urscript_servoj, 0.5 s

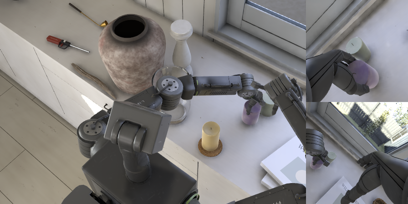R joints 124 42 -108 104 83 -71 63, 561 -155 1171, 0 0 -100, 100 0 0, 81, tips 13 -10 103, 18 89 104, 3 90 105, -11 90 102, -24 88 86. L joints 80 -2 -97 39 72 -58 49, 665 -22 900, -21 -5 -98, -98 2 21, 59, tips 13 -7 105, 17 -78 105, 3 -79 105, -11 -74 102, -23 -74 92. Torso joints 749. Camera -208 -370 2200, 40 43 -81, 65 -76 -8
servoj([2.1645, 0.7396, -1.8911, 1.8100, 1.4421, -1.2354, 1.0982]) # right
rq_move(0) # right
set_thumb([0.013, -0.010, 0.103]) # right
set_index([0.018, 0.089, 0.104]) # right
set_middle([0.003, 0.090, 0.105]) # right
set_ring([-0.011, 0.090, 0.102]) # right
set_little([-0.024, 0.088, 0.086]) # right
servoj([1.4032, -0.0348, -1.6988, 0.6854, 1.2610, -1.0154, 0.8491]) # left
rq_move(68) # left
set_thumb([0.013, -0.007, 0.105]) # left
set_index([0.017, -0.078, 0.105]) # left
set_middle([0.003, -0.079, 0.105]) # left
set_ring([-0.011, -0.074, 0.102]) # left
set_little([-0.023, -0.074, 0.092]) # left
set_torso([0.749])

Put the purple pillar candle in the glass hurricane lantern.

servoj([2.1651, 0.7412, -1.8913, 1.8130, 1.4411, -1.2356, 1.0997]) # right
servoj([1.6275, 0.3513, -1.6430, 1.3374, 1.3086, -1.2139, 0.9519]) # left
rq_move(115) # left
set_thumb([0.014, -0.034, 0.100]) # left
set_index([0.017, -0.059, 0.104]) # left
set_middle([0.003, -0.067, 0.104]) # left
set_ring([-0.011, -0.070, 0.102]) # left
